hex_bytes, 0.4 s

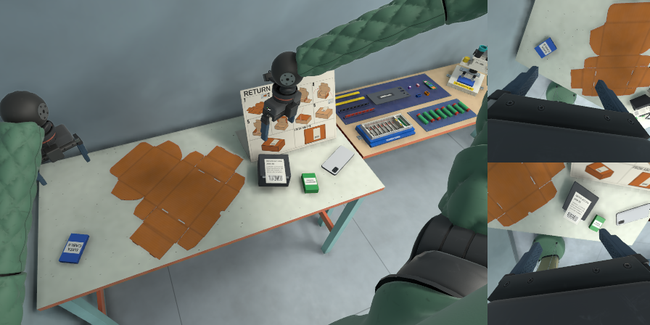R 131 670 672, 0 100 0, 74 0 68, 110. L -465 683 505, 0 100 0, 74 0 68, 110. Base. Camera 1007, 3 78 62, 100 -4 0

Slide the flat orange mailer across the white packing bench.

80280E8098047FD7FF0008028108008037FD8000007DB56C763
